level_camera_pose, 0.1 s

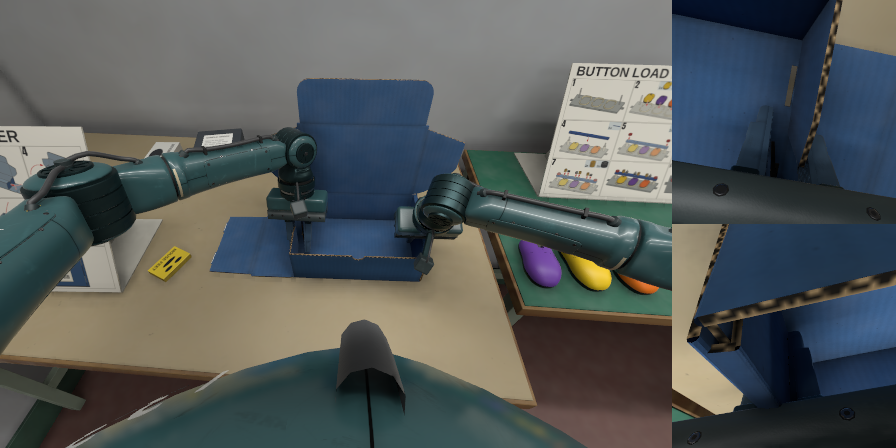R 166 486 402, 2 91 42, -100 0 4, 9. L -76 496 390, -2 96 -27, -100 0 8, 21. Base. Head 5 48. Camera 513, 0 74 67, 100 0 0
R541621351502591542400500504009 L481624348498596473400500508021 B500500500 E500500

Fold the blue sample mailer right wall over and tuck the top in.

R542625352501591542400500503000 L480623347498596472400500508032 E499500
